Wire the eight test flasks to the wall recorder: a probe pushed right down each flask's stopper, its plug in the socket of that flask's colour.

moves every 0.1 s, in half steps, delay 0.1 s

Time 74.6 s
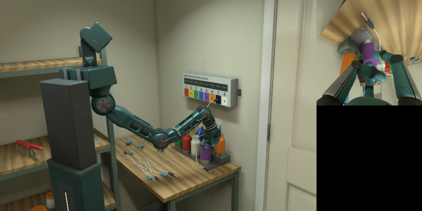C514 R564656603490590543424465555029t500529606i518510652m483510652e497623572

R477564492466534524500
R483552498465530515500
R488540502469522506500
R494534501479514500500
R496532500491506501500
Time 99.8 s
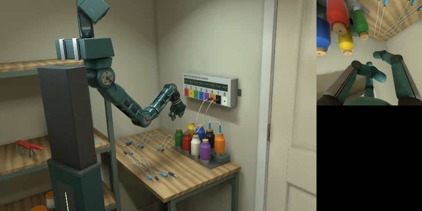C514 R524628670503572569447443562030t500529606i517510652m482510652e471602598

R445582536496536525500
R444582535494536526500
R443580533496538525500
R440578532495538524500
R439578526494540522500
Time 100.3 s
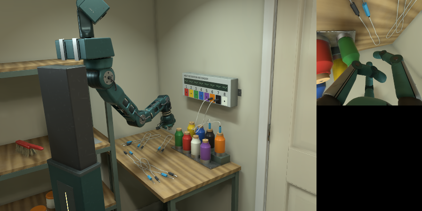C514 R509651680508576565485437576030t500529606i517510652m482510652e464603603

R441576522495540519500
R446568515496538516500
R455554510496534514500
R472542504496522509500
R489534501
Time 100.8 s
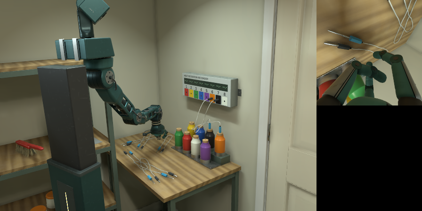C514 R495669684517580557521441578030t500529606i517510652m482510652e460601608

R500520500
hold
hold
R499500498
hold
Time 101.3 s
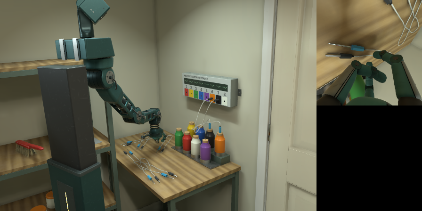C514 R495672684517581556523441578030t500529606i517510652m482510652e460600608

hold
hold
R499510494
R497520486
R494524481501502502500
R495524482
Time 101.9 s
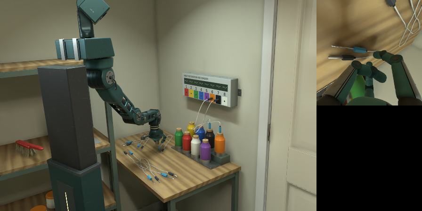C514 R494675682517581556523441578030t500529606i517510652m482510652e459602606

R497528486
R496530489
R497524495
R499516498
R500506500
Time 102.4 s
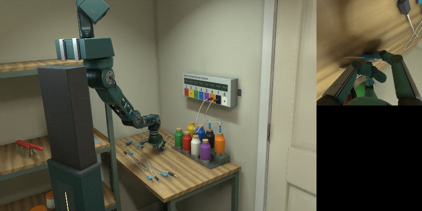C514 R493682680517581557524441577030t500529606i517510652m482510652e459603605

hold
hold
R500500500i491495500m509495500
Ri483490494m517490494
Ri483490493m517490493
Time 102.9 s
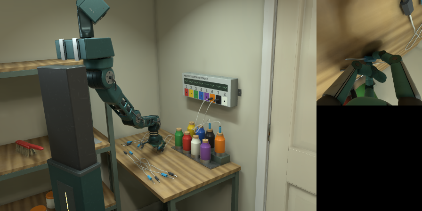C514 R493683680517581557524441577022t500529606i512507653m487507652e459603606

Ri480489488m520488488
Ri478487485m522487485
hold
hold
Ri479488485
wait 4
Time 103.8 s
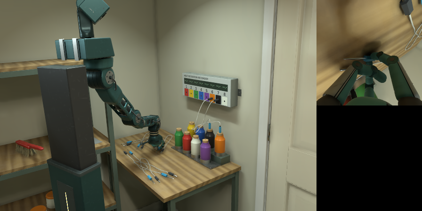C514 R493682679517581557524441577021t500529606i511507652m488507652e459603606

R500484500
R500468500500498500500
R503458498500488500500
R506458490501476502500
R511464480501462502500
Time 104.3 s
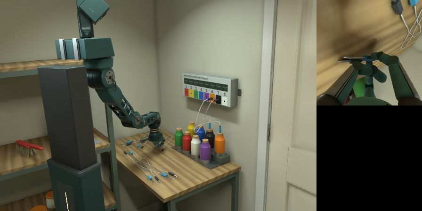C514 R494675679511581558517441579021t500529606i511506652m488507652e459605602

R515476466500452504500
R520486454500448504500
R522490446499448503500
R522492437499448503500
R522496430501448502500
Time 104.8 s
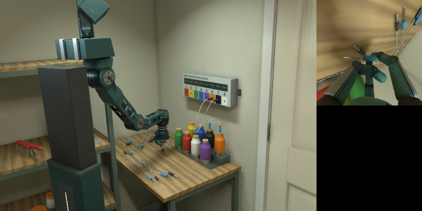C514 R498670666482581556482441579021t500529606i511506652m488507652e464607596

R520500426501450502500
R519502425501450502500
R521504424500448500500
R520508422500448500500
R518510423502448499500
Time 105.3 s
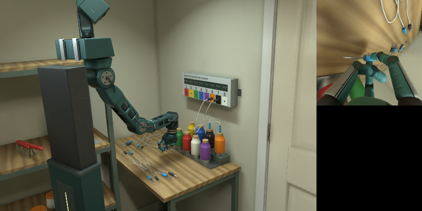C514 R502671645457580542449440561021t500529606i511506652m488507652e469609588

R516514424502448499500
R513520426502448496500
R510524432504448495500
R507528452504456495500
R505532472502468496500
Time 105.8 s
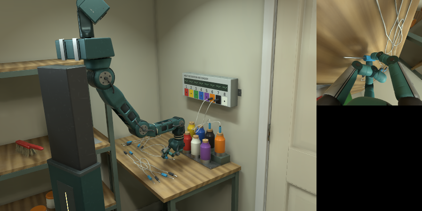C514 R505677626444580522426440530021t500529606i511506652m488507652e471610582

R500532488501484497500
R498528497499494494500
R496518500492500474500
R492506502487500452500
R489500501482500441500
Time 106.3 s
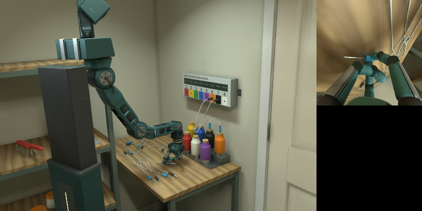C514 R505682625458590513414456526020t500529606i511506652m489507652e463614580

R489502501481502439500
R489504501481502439500
R489506501481500439500
R489508501481500439500
R489510501480502440500
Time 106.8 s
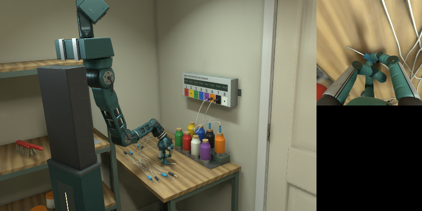C514 R504681625513599497405513529019t500529606i510506651m489506651e446620576

R489510501480502440500
R489512501481500439500
R491514501482500441500
R491514501483500445500
R496512500488500463500
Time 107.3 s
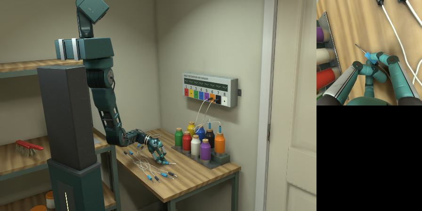C514 R503680625561577481427564523019t500529606i510506651m489506651e440619583

R500510500
R502498499
R501482497
R502482496
R502490499
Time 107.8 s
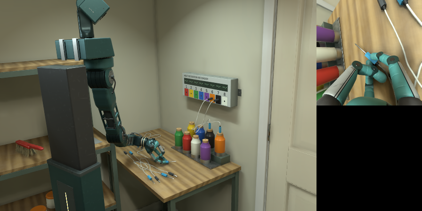C514 R503678625566572479431569521019t500529606i511506651m489506651e439619583

hold
hold
hold
hold
hold
R500482500
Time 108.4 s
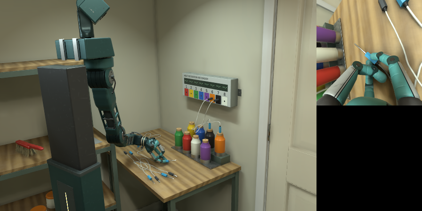C514 R503678625566572479431569522019t500529606i511506651m489506651e439619583

R501462502503502501500
R509454511518512499500
R517452525535524501500
R525448539548534503500
R529446546555538503500
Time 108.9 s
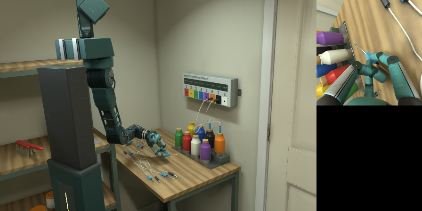C514 R506666630563577486436561547019t500529606i511506651m489506651e441618584

R531444549558536504500
R528444549559534506500
R526448550560534507500
R524452551560534507500
R524454551559532510500
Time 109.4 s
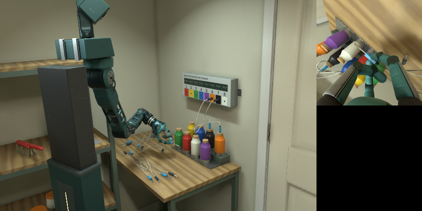C514 R514652644558581511457519588019t500529606i511506651m489506651e448614593

R523454552559532510500
R521454553560532512500
R520456551561530514500
R520456551559530515500
R524452551557530516500
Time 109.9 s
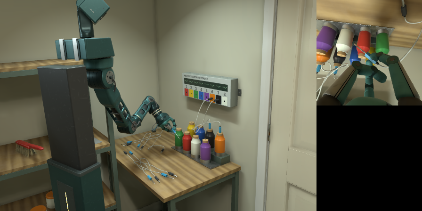C514 R519640659557573537486464592019t500529606i511506651m489506651e455610598

R529448550557532518500
R535444549555532519500
R545440546552532519500
R555438540549532518500
R565436537548532516500
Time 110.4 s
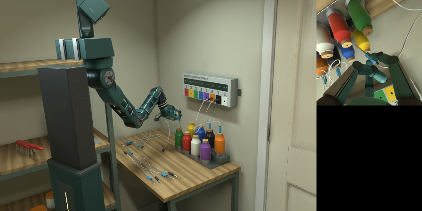C514 R530624672560560553519425563019t500529606i511506651m489506651e465603602

R570440534546532515500
R566454527537526513500
R556472521528520509500
R538502515
R520522511
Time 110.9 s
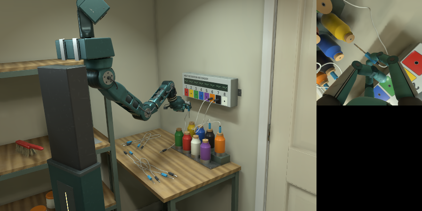C514 R546614679567549556537413532019t500529606i511506651m489506651e475594605

R507520505500500500500
R501508502
hold
hold
hold
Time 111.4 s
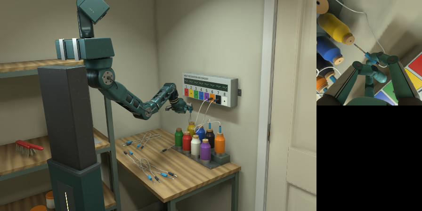C514 R547617680567549556537413532019t500529606i511506651m489506651e475594605

hold
hold
hold
hold
hold
hold
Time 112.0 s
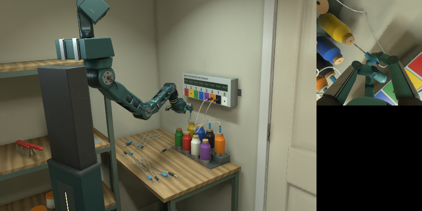C514 R547617680567549556537413532019t500529606i511506651m489506651e475594605

hold
R500504500
R502508499502500499500
R502512499503500498500
R503512498
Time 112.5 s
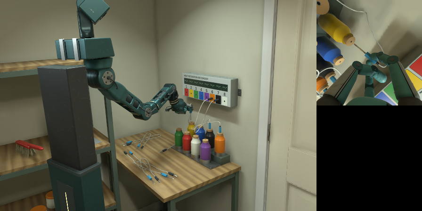C514 R548619679567548556537412531019t500529606i511506651m489506651e475595604

R503510498502500499500
R504510500
R503510501
R505510501
R505510501
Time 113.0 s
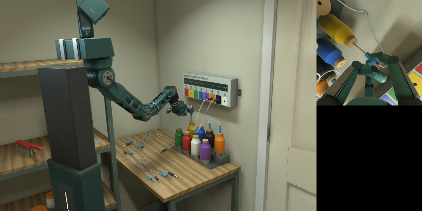C514 R549622679567548557536412531019t500529606i511506651m489506651e475596604

R503510501
R500510500
R497512499
R497512499
R500512500
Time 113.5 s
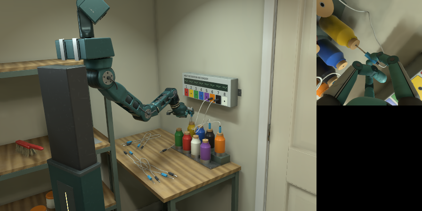C514 R549625679567548557536412531019t500529606i511506651m489506651e474596603

R500512500
R500512500
R500512500
R500510500
R499508498500500500500
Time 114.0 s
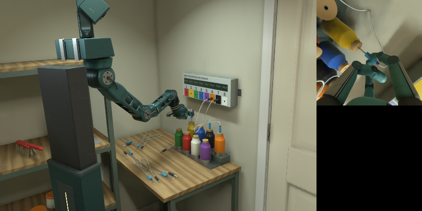C514 R549627680567547557536412530019t500529606i511506651m489506651e474596603

hold
hold
hold
Ri494497495m507496495
Ri511507499m489507499
Ri511506498m489506498
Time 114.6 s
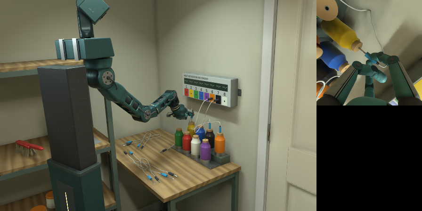C514 R549627679567547557536412530020t500529606i511506651m489506651e474597603

Ri511506498m489506498
Ri504502501m495503501
Ri499499503m501499503
Ri496498503m504498503
Ri496498502
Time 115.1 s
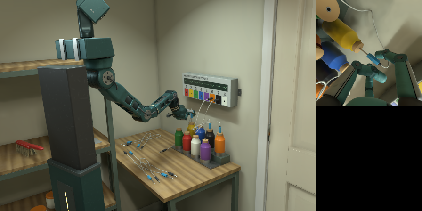C514 R549628679567547557536412530035t500529606i521512651m479512651e474597603

hold
hold
hold
R500488500
R501478502
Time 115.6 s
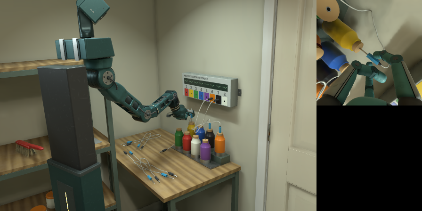C514 R549628679567547557536412531030t500529606i517510652m483510652e474597603

R501472502
R501474502
R503476505
R506482506
R505490504
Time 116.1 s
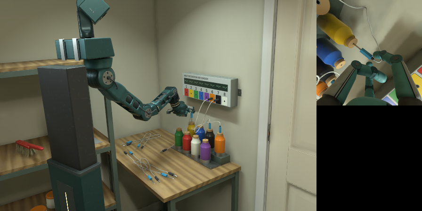C514 R549621680567547557536412530030t500529606i517510652m483510652e475594605

hold
hold
Ri491495500m509495500
Ri483490493m517490494
Ri483490493m517490494
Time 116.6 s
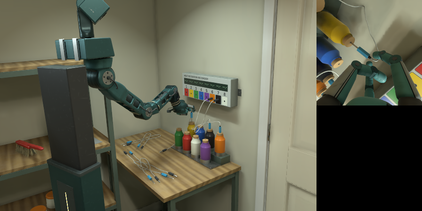C514 R550620681567547557536412530019t500529606i510506652m490506651e476594605

Rm511494494
Ri484491490m516491490
Ri481489487m519489487
hold
Ri483490488m517490488
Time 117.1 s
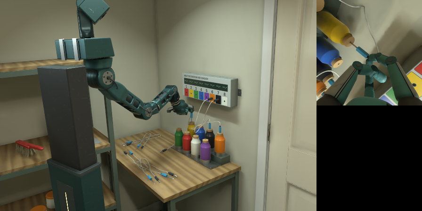C514 R550620680567547557536412530011t500529606i506503650m494503650e476594605

Ri485491489m515491489
R501504502
hold
hold
R500514500
R500522500
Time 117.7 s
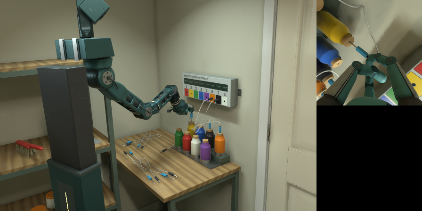C514 R550620681567547557536412530011t500529606i505503650m495503650e476594605

R500530500
R500530500
R500534500
R500542500
R500548500
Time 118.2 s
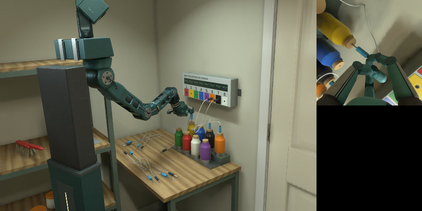C514 R550622681568545558535411529012t500529606i506503650m494503650e475595604

R502554503
R502562503
R502570503
R506566506
R502546503
